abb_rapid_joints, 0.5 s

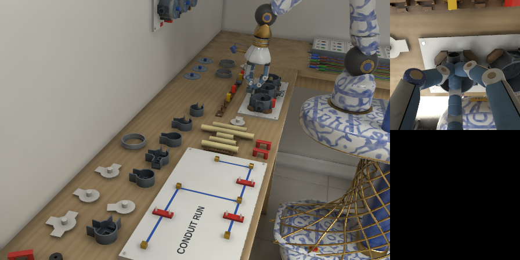R joints -21 8 -6 123 2 45 138, 415 100 91, 6 3 -100, -56 -83 -6, 0, tips 0 -7 145, 6 2 145, -8 4 147. Torso joints 490. Base. Camera 255 1476 655, 22 -84 -49, -96 -28 5
MoveAbsJ [-21.0,8.4,-6.0,122.9,1.9,44.9,137.7], vmax, fine, tool0;
g_MoveTo 0.0;
Set_thumb [0.0,-6.6,145.1];
Set_index [6.1,2.4,145.0];
Set_middle [-7.6,4.5,146.5];
Set_torso [489.6];
Set_base [0.0,0.0,0.0];

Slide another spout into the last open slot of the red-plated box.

MoveAbsJ [-20.8,11.9,-6.0,121.7,2.6,45.1,137.8], vmax, fine, tool0;
g_MoveTo 10.2;
Set_thumb [0.0,7.3,136.1];
Set_index [-13.0,-8.2,131.0];
Set_middle [16.0,-7.0,129.6];
Set_base [0.0,-0.2,0.0];
